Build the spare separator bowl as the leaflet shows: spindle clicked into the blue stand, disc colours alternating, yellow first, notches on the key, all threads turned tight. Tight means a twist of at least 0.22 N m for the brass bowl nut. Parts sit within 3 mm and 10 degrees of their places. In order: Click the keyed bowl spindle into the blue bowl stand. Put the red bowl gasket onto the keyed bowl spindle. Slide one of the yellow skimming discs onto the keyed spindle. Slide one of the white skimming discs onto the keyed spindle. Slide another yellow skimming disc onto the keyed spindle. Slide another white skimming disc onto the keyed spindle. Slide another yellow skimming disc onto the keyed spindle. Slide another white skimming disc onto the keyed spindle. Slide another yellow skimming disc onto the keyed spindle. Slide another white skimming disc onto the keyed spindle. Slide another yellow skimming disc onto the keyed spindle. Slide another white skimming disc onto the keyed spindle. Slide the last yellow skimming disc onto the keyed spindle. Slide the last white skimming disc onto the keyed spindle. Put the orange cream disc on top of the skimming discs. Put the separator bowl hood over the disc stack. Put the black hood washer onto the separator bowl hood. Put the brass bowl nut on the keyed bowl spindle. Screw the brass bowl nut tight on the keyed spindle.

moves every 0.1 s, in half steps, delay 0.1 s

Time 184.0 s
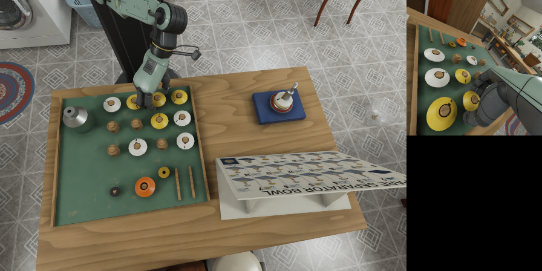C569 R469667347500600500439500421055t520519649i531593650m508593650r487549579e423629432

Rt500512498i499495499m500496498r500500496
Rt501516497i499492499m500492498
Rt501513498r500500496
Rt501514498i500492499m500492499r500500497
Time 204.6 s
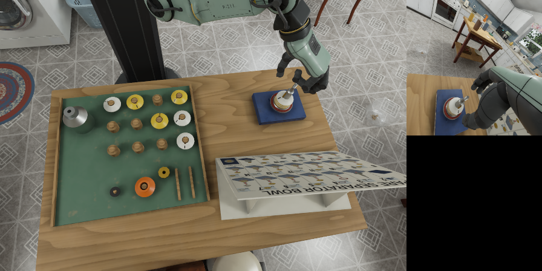C569 R573629344501600499587499451067t519513649i531599650m508599650r487548579e478611395

R404522482500528500500
R402530482502530502500
R404534482502530502500
R404536482500530502500
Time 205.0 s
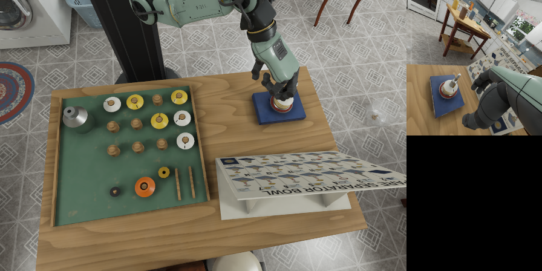C569 R551632340501600500574499433067t519513649i531599650m508599650r487548580e465619400

R402538482500528502500
R402536482500528502500
R402536482500530502500
R402536482500530502500
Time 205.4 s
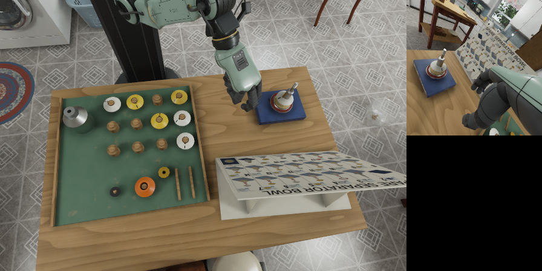C569 R530640336501600500558499418067t519513649i531599650m508599650r487548580e452625407

R402538482500530502500
R404536481500528502500
R404536481500528502500
R404536482500530502500
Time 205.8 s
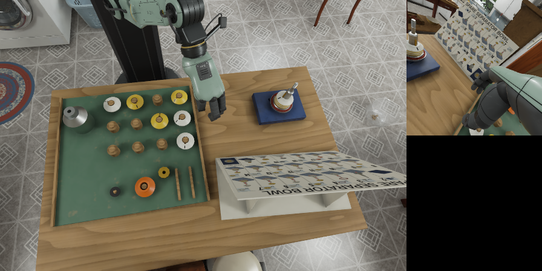C569 R511646333501600500541500409067t519513649i531599650m508599650r487548580e440628415

R404536482500530502500
R404536482500528502500
R411532484500526502500
R419528487500524502500
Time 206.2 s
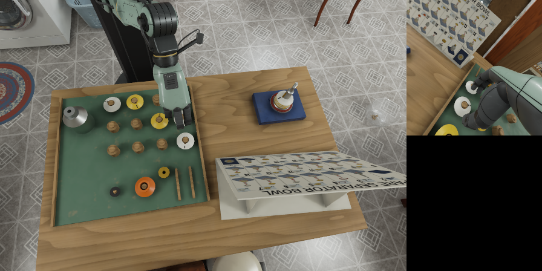C569 R487655329501600500517500401067t519513649i531599650m508599650r487548580e431630423

R437524490500520502500
R457516491500514502500
R477508494500508502500
R492504499
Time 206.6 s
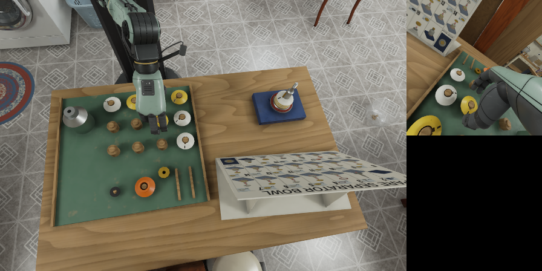C569 R473660326500600500502500400067t519513649i531599650m508599650r487548580e428630428

hold
hold
hold
R500514500
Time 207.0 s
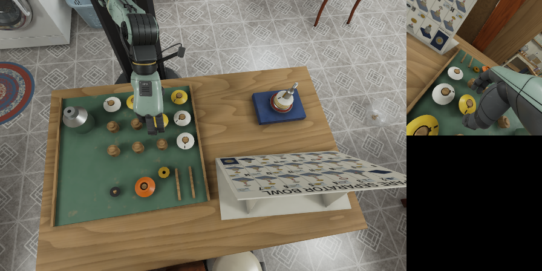C569 R472661326500600500501500400067t519513649i531599650m508599650r487548580e428630428

R500530502
R500532502
R500524500
R498514502
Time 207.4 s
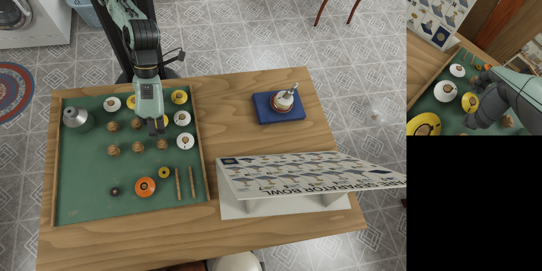C569 R472665326500600500501500400067t519513649i531599650m508599650r487548580e427630429

hold
R500500500
hold
Rt500502500i500498500m500498500
Rt500505500i500494500m500495500
Rt500509500i500491500m500492500
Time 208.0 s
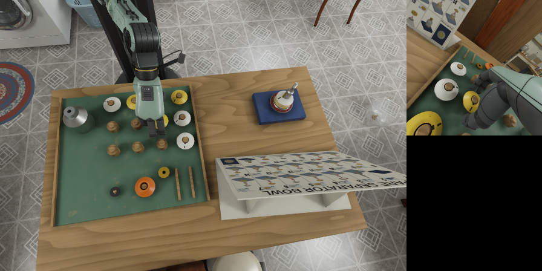C569 R472667326500600500501500400067t519513649i531598650m508599650r487548580e427630430

Rt500510500i500495500m500494500
Rt500504500i500495500m500495500
Rt500499500i499500500m500499500
Rt501504499i499497500m500497499r500500499
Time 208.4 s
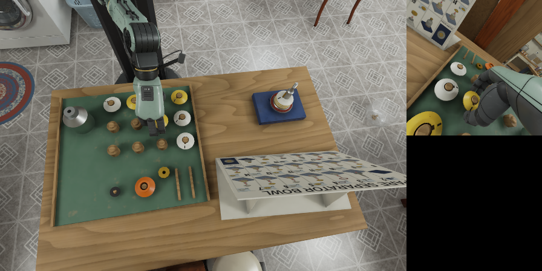C569 R472667326500600500501500400052t519521649i531591650m508592650r487548580e427630430

Rt501511498i499495499m500495498r500500496
Rt501516497i500493499m500494498
Rt501514498r500500496
Rt501515498i499492499m500492499r500500497
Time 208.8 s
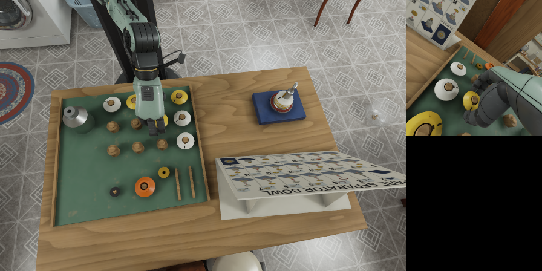C569 R472667326500600500501500400051t520521648i530590650m508591649r487548577e427630430

Rr500500497
Rr500501497
Rr500501497
R500496500
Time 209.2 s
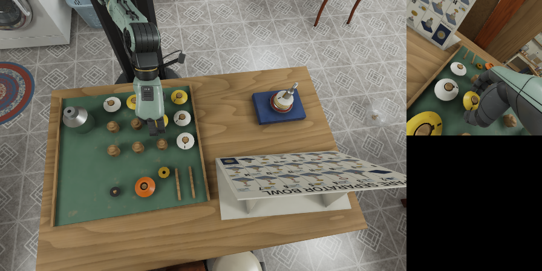C569 R472667326500600500501500400050t520521648i531590650m508590650r487549573e427630430

R500488500r500501497
R502468500
R506452501500498500500
R522452503500490500500t500515498r500501498
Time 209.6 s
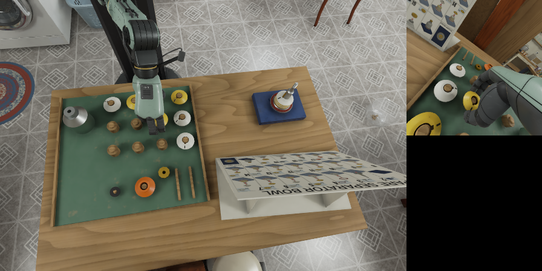C569 R472665327500600500501500400050t519521648i531590650m508590650r487550570e427630429

R539462506500482500500
R559470510500474500500
R573472512500466500500
R579472513502462498500
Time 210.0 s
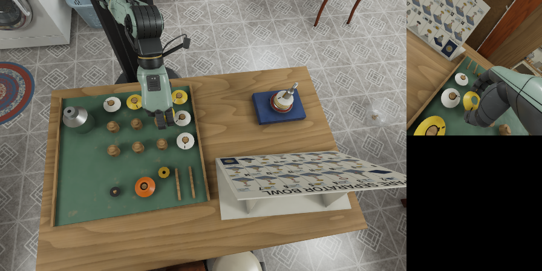C569 R480655328500600499514500401050t519521649i531589650m508590650r487551567e429630425

R579472515502462498500
R579472513500464498500
R579472513500464498500
R579474515500462500500
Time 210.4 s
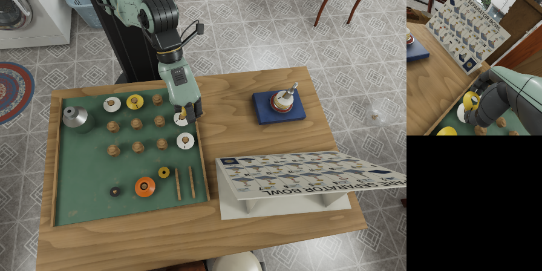C569 R498649331500600500541500409050t519521649i531589650m508590650r487551567e435629418

R579474515500462500500
R579472515502464498500
R579472513502464498500
R579472513500462498500
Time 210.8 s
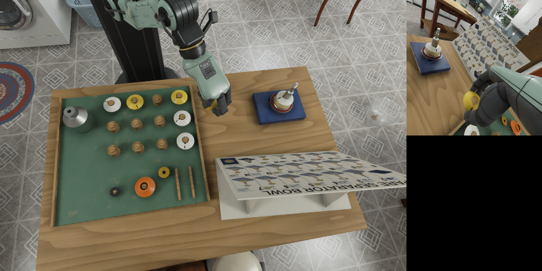C569 R515643334499600500565500424050t519521649i531589650m508590650r487551567e443627410

R579472513500462498500
R579472513500464498500
R579472513500464498500
R579472515502464498500
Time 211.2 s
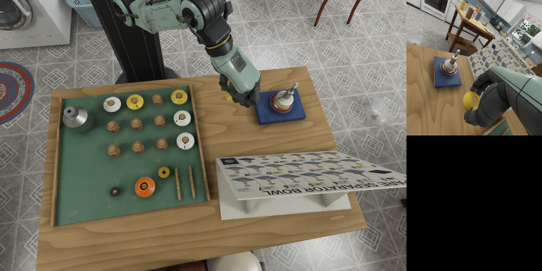C569 R533637337499600499584500445050t519521649i531589650m508590650r487551567e453623402

R579472513502464498500
R579474513500462498500
R579474515500462498500t502515498m499493498r500501500
R579478515500464498500
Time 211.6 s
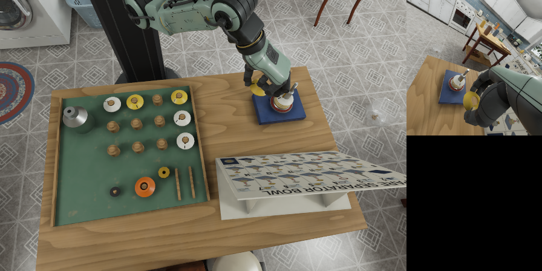C569 R550631339499600500596501471050t519521649i531589650m508590650r487551567e465617393

R581484513500464498500
R579492513500464498500
R575498514500466498500
R559514510500474498500
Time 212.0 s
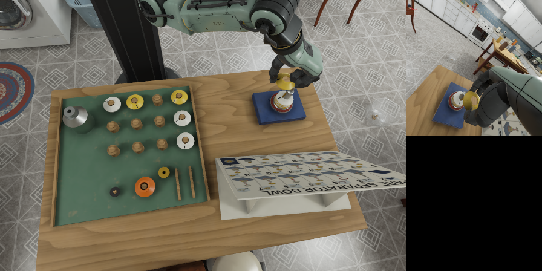C569 R568627343499600500600501499050t519521649i530589650m507590649r487552567e478607387

R541530507500482498500
R522548503
R506558501500498498500
R498560500
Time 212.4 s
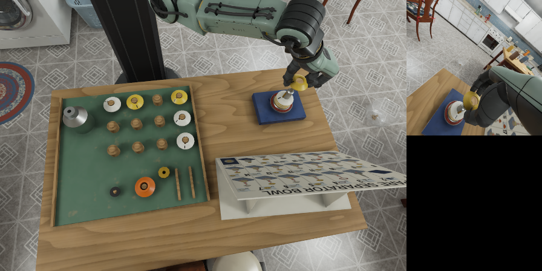C569 R578632344499600500599501514050t519521649i530589650m507590649r487552567e484602385

R496550497
R498528498
hold
hold
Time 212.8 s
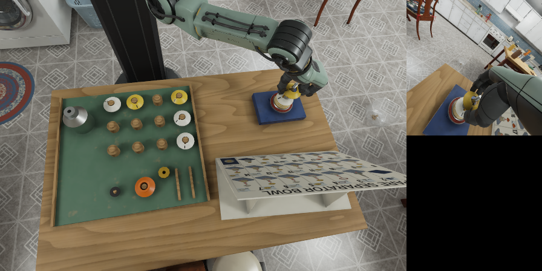C569 R578643344500600500599500514050t519521649i530589650m507590649r487552567e482604386

hold
hold
R496506501500492500500
R496512501500490500500
R498510502500506500500
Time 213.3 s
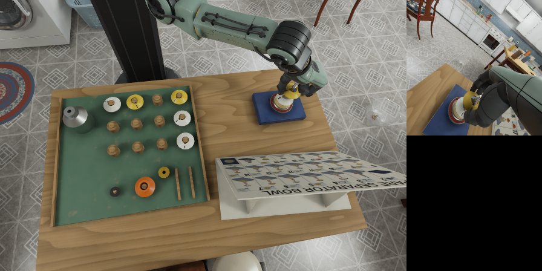C569 R578644344500600500599500517050t519521649i530589650m507590649r487552567e482604386

R498506502500520500500t500515498i500492499
R498504502500504500500
R500502500500484500500
R500502498500496500500
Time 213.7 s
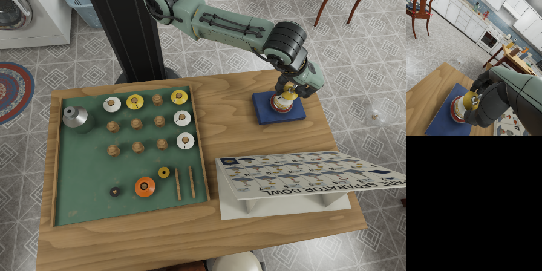C569 R577646345500600500599500512049t519521649i531589650m507590649r487552567e481605387

R500504498500516500500
R500504500500504500500
R500504500500482500500
R500504498500490500500
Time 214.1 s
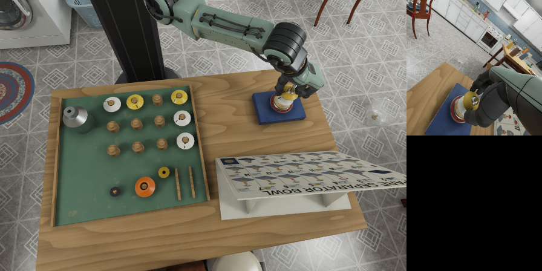C569 R577646345500600500599500512049t518521649i531589650m508590649r487552567e481605387

R500506498500506500500
R500518500500508500500
R500530500
R500532500
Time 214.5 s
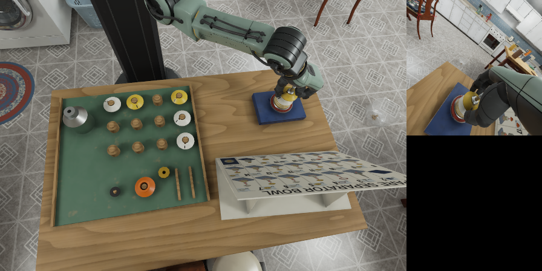C569 R577648345500600500599500514049t518521649i531589650m508590649r487552567e481605387

R500526500
R500514500
hold
hold
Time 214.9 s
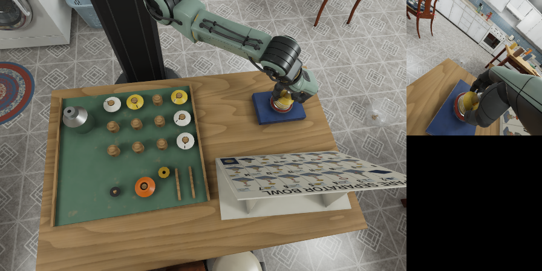C569 R578654344500600500599500514049t518521649i531589650m508590649r487552567e480606387

R500500500500502500500t501508499i499496499m500497499
Rt501500500i500499500m500499500
Rt500499500i500501500m500501500
hold
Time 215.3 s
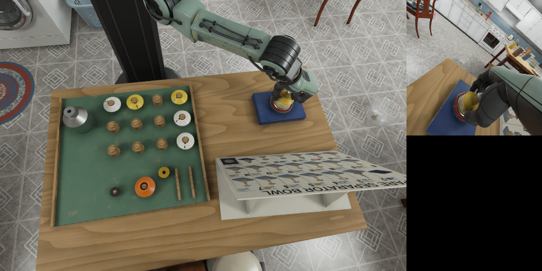C569 R578654345500600500599500513051t519520649i531589650m508591649r487552567e480606387

Rt499500500i500501500m500501500
R498494500t500499500i500501500m500501500
R498468500t500495500i500506500m500505500r500500501
R500438500t501493500i500508500m500508500r500498505
